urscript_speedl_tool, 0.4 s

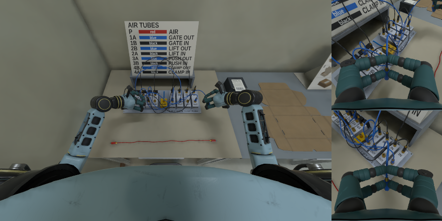R 225 518 370, -47 73 50, 73 0 68, 0, tips 19 -6 108, 19 6 108, -19 9 110, -19 -9 110. L -122 514 362, 66 57 49, 60 0 -80, 0, tips 19 7 109, 19 -6 109, -19 -10 110, -19 10 109. Base. Head 0 60. Camera 681, 0 87 50, 100 0 0

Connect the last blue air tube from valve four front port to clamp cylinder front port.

speedl(in_tool([0.052, -0.032, 0.057, -0.30, 0.57, 0.24]), a=5) # right
rq_move(255) # right
set_thumb([0.000, 0.000, 0.000]) # right
set_index([0.000, 0.000, 0.000]) # right
set_middle([0.000, 0.000, 0.000]) # right
set_ring([0.000, 0.000, 0.000]) # right
speedl(in_tool([0.027, -0.004, 0.057, 0.38, 0.59, -0.16]), a=5) # left
rq_move(255) # left
set_thumb([0.000, 0.000, 0.000]) # left
set_index([0.000, 0.000, 0.000]) # left
set_middle([0.000, 0.000, 0.000]) # left
set_ring([0.000, 0.000, 0.000]) # left
set_base([0.000, 0.000, 0.000])
set_head([0.00, 0.00])
